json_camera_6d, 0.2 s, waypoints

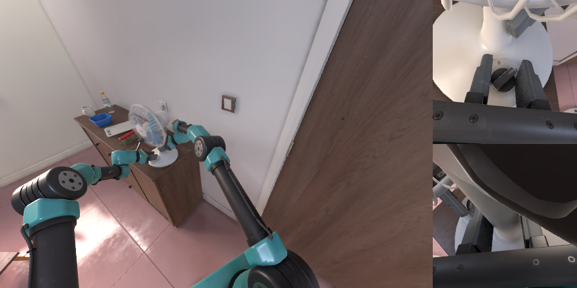R -371 22 969, -89 43 15, -17 -63 76, 35. L -409 75 939, 59 0 81, 73 43 -53, 31. Camera 712, 0 -78 -63
{"right": {"position": [-0.371, 0.022, 0.969], "rotation": [-0.425, -0.648, -0.632, -0.174, -0.627, 0.760], "gripper": 0.035}, "left": {"position": [-0.409, 0.075, 0.939], "rotation": [0.354, -0.901, -0.253, 0.727, 0.435, -0.531], "gripper": 0.031}}

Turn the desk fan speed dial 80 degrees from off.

{"right": {"position": [-0.372, 0.022, 0.969], "rotation": [-0.423, -0.652, -0.629, -0.168, -0.626, 0.762], "gripper": 0.025}, "left": {"position": [-0.408, 0.074, 0.939], "rotation": [0.405, -0.864, -0.300, 0.610, 0.499, -0.616], "gripper": 0.022}}
